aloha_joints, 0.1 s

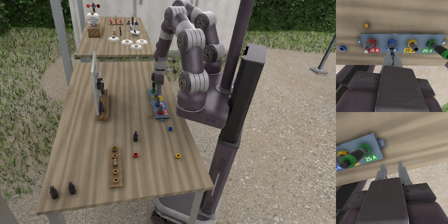R joints 18 28 36 96 1 19 -47, 398 -299 83, 0 1 -100, 47 -89 -1, 34. L joints -46 24 35 96 0 24 69, 316 -73 114, 0 0 -100, 39 -92 0, 9. Torso joints 812. Base. Camera -107 1007 815, 25 -77 -59, -93 -36 8
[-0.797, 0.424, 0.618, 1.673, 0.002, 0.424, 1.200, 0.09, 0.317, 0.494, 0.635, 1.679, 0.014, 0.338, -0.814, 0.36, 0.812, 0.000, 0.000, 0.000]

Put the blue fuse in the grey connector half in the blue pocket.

[-0.799, 0.430, 0.618, 1.669, 0.007, 0.423, 1.201, 0.01, 0.318, 0.494, 0.635, 1.679, 0.015, 0.338, -0.816, 0.36, 0.812, 0.000, 0.000, 0.000]
